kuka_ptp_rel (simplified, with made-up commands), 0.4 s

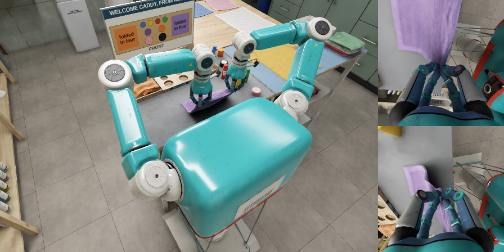R joints 114 82 -79 136 120 -86 -49, 305 -235 125, 1 1 -100, -59 81 0, 5, tips 0 -9 123, 9 0 122, 0 10 123, -9 0 123. L joints 117 22 -70 100 -67 88 -24, 302 -59 125, -1 -2 -100, -60 -80 2, 3, tips 0 7 123, 10 0 124, 0 -9 122, -7 0 123. Torso joints 327. Base. Camera -200 326 747, 52 -35 -78, -53 -85 2

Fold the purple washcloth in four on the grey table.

R: PTP_REL {A1 11.19, A2 -13.13, A3 2.19, A4 -9.48, A5 10.17, A6 -2.66, A7 13.65}
R: GRIP(0.0)
L: PTP_REL {A1 3.50, A2 13.89, A3 4.65, A4 7.83, A5 9.70, A6 4.44, A7 6.55}
L: GRIP(0.0)
L: SET_middle({middle_x 0.0, middle_y -0.3, middle_z 1.0})
